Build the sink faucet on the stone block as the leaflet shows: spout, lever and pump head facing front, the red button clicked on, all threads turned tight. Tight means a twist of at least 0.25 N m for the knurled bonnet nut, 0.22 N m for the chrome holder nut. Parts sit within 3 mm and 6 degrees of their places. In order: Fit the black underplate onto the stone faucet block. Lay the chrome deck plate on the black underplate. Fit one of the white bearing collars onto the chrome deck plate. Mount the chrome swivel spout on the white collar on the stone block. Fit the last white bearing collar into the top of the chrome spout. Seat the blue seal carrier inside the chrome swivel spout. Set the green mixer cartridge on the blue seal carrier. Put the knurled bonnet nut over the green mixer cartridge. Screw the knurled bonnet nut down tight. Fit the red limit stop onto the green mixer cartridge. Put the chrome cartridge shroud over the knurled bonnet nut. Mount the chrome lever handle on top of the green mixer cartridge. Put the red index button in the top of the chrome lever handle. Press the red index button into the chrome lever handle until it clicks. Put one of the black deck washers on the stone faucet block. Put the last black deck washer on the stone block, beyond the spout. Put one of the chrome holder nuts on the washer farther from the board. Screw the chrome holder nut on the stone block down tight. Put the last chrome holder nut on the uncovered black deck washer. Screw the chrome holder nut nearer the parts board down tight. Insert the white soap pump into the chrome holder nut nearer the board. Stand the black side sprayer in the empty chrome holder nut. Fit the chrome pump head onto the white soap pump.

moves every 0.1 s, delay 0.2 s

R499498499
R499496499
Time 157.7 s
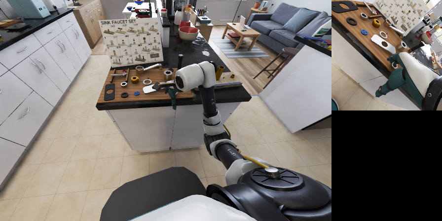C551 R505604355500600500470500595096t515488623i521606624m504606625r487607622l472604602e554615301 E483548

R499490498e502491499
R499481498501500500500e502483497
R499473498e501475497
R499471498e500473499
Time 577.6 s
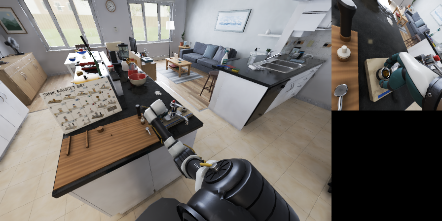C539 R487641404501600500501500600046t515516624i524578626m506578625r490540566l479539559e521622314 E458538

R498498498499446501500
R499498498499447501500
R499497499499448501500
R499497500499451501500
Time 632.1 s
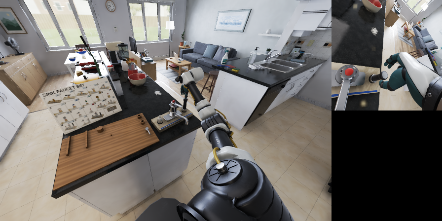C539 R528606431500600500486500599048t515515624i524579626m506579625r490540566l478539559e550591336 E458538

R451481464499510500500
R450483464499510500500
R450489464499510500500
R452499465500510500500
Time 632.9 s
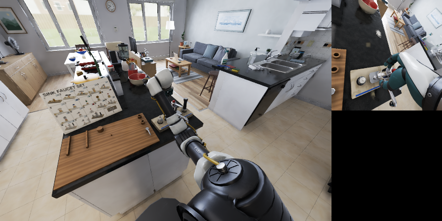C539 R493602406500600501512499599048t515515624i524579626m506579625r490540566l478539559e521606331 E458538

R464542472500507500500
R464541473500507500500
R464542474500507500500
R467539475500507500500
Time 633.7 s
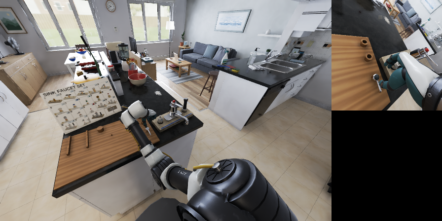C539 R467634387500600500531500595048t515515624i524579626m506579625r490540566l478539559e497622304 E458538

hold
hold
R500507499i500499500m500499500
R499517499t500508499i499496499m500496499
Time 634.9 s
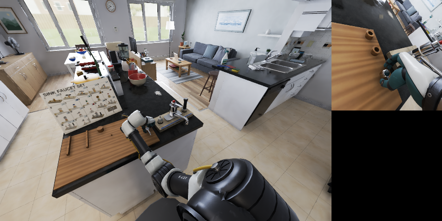C539 R465647386500600500531500595040t515520624i524574625m506575625r490540566l479539560e498625298 E458538

Rt500505500i500495500m500496500
hold
Ri500495500m500496500
Rt500503500i500495500m500496500
Rt500503500i500495500m500496500
Rt500503500i500495500m500496500
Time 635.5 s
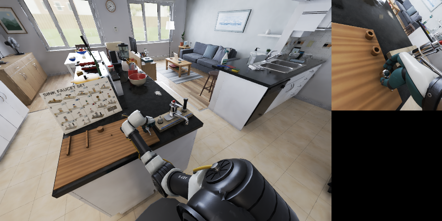C539 R465647386500600500531500595031t515524624i524570625m506571625r490540566l479539560e498625298 E458538

Rt500503500i500495500m500496500
Rt500504500i500495500m500496500
Rt500499500i500495500m500496500
Ri500495500m500496500
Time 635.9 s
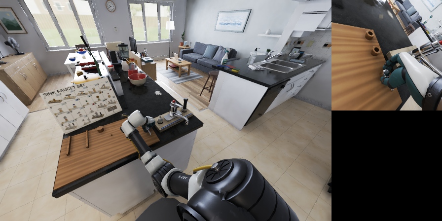C539 R465647386500600500531500595023t515527624i524564625m506566625r490540566l479539560e498625299 E458538

Ri500499500m500496500
Ri500501500m500496500
Rm500495500
Rt500505499i499496499m500499499
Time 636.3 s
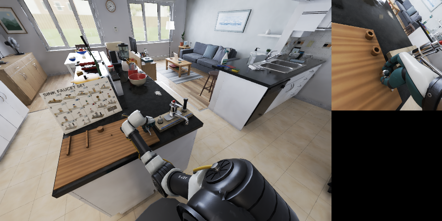C539 R465647386500600500531500595019t515526624i524560626m506561625r490540566l479539560e498625299 E458538

Rt501512498i499492498m500496498r500500497l500500498
Rt501513497m499496497
Rt501514496i499493497m499494497r500500497l500500497
Rt501514496i498492497r500500497
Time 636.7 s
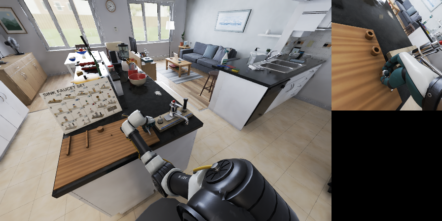C539 R465647386500600500531500595017t515527624i524559625m506560625r490540566l479539559e498625298 E458538

Rr500500497l501501498
Rr500500497l501501498
Rr500500497l500501498
R500496499
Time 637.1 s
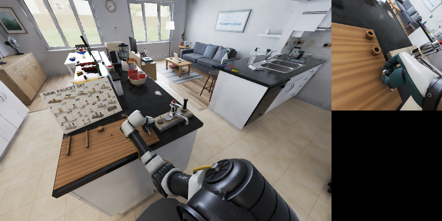C539 R465647386500600500531500595016t515528624i523559625m506560625r490540561l479540555e498625298 E458538

R500485499r500501497l500500498
R502472500
R508459505500499500500r500501498l500501498
R516452511500498500500
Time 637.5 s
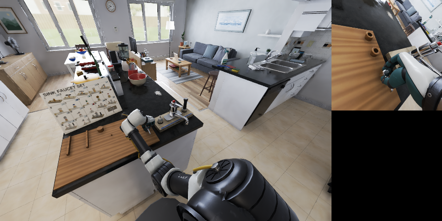C539 R465644386500600500531500595016t515528624i523559625m506560625r490541558l479541553e497625299 E458538

R522448517500498500500
R526452520500497500500r499501499l500501499
R532469524500496500500
R536488527500496499500
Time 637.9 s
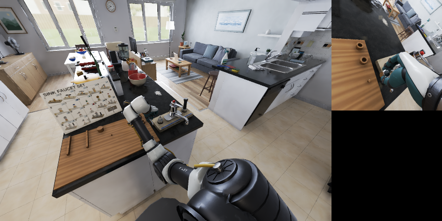C539 R472625392500600500529500596016t515528624i523559625m506560625r490541557l478542552e499621308 E458538

R533501524500497500500
R525504518500498500500
R513502508
hold
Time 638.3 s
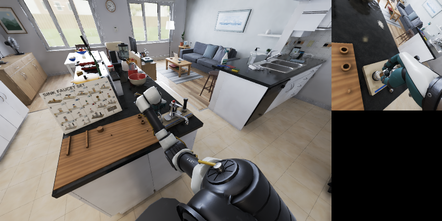C539 R486622403500600499524501597016t515528624i523559625m506560625r490542556l478542551e513616320 E458538

R499498498501500500500
hold
hold
R501502499500497500500
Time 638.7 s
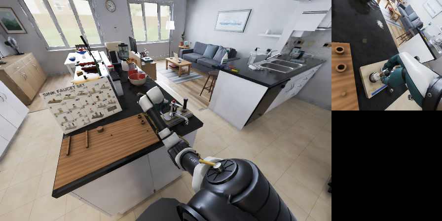C539 R487622404500600500524500597016t515528624i523559625m506560625r490542556l478542551e514616320 E458538

R500505499501495500500
R500507499501495500500
R499506499
R499506499500499500500t500514496m500495498r500501500
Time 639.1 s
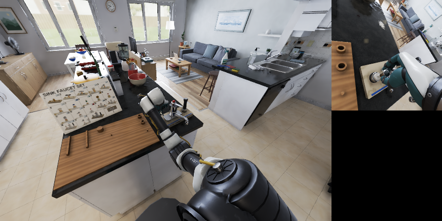C539 R487624404500600500519500598016t515528624i523559625m506560625r490542556l478542551e516617320 E458538

R499506498
hold
hold
R500498499
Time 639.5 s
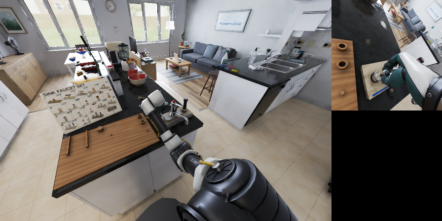C539 R487627404500600500518500598016t514528624i523559625m506560625r490543556l478542551e517618318 E458538

hold
hold
R500501498
R500504498
R500506498
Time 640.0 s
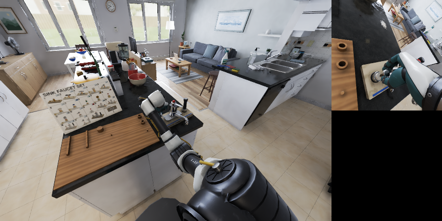C539 R487627404500600500518500598016t514528624i523559625m506560625r490543556l478542551e517618318 E458538

R500505499
R500505499
R500504499
R499502498
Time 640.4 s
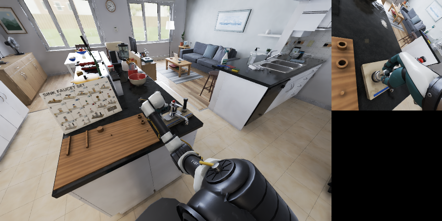C539 R487630404500600500518500598016t514528624i523559625m506560625r490543556l478542551e518619317 E458538

hold
R500499498
hold
hold
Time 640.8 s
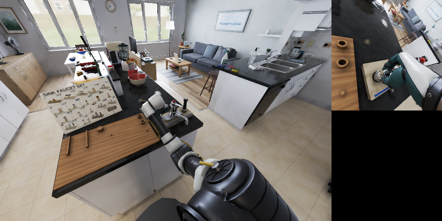C539 R487632404500600500518500598016t514528624i523559625m506560625r490543556l478542551e518620317 E458538

Rt501507498i499496498m500497499
Rt500501500i500499500m500499500
Rt500498500i500502500m500502500
Rt500496500i500504500m500504500
Rt500491500i500512500m500512500r500499502l500499501
Rt501492500i500513500r500498504l501497503
Rt501497500i500509500r500499503l500499503
Rt501501500i500503500r500499506l501498505
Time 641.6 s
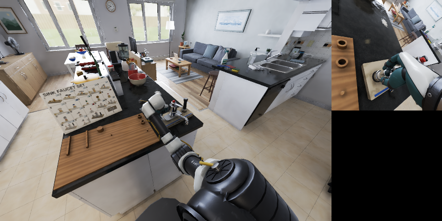C539 R487632404500600500518500598030t514522624i524567625m506568625r490542557l478542552e518620317 E458538

R500491499
R500479500500499500500r500499505l500500503
R503466502500497500500r500500502l500500502
R507458505500493500500r500500502
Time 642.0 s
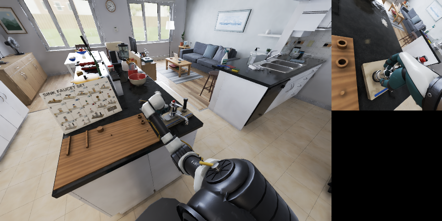C539 R487631404500600500518500598037t515521624i524572625m506573625r490541563l478539557e518620317 E458538

R516457512500486500500
R525460520500478500500m501500500l501500501
R532464527500472500500
R536468530500469500500
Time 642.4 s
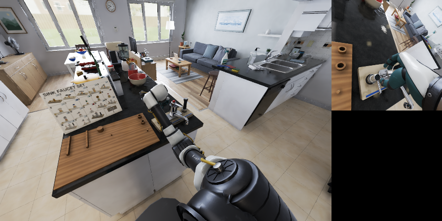C539 R490617407500600500508500600036t515521624i524572625m506573625r490540566l478539559e521613324 E458538

R537470532500467501500
R537471531500467501500
R532473527501471501500
R525479521501477501500
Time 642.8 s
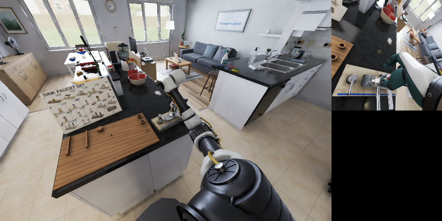C539 R505603421501600499461501592036t515521624i524572625m507573625r490540566l479539559e543594337 E458538

R516486513501485501500
R507493505
hold
R500498498500500500500
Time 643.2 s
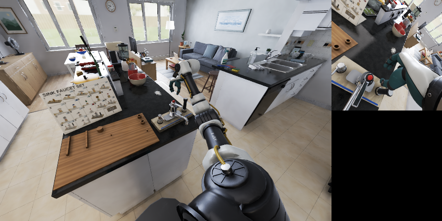C539 R515596428500600500436500577036t515521624i524572625m507573625r490540566l479539559e543584341 E458538

hold
hold
hold
hold
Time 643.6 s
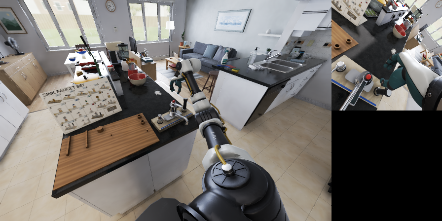C539 R515596429500600500436500577036t515521624i524572625m507573625r490540566l479539559e543584341 E458538

hold
hold
hold
hold
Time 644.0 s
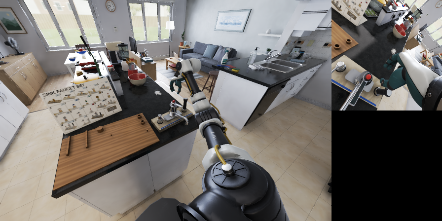C539 R515596429500600500436500577036t515521624i524572625m507573625r490540566l479539559e543584341 E458538

done
